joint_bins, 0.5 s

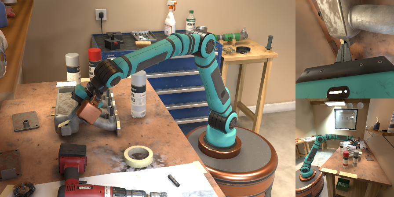R joints -35 25 70 -27 53 -46, 898 487 982, 65 1 -76, -76 -1 -65, 0. Base. Camera 819 1645 1614, -16 -88 -44, -99 17 2

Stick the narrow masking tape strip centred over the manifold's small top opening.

128 127 132 128 125 130 0 128 128 128
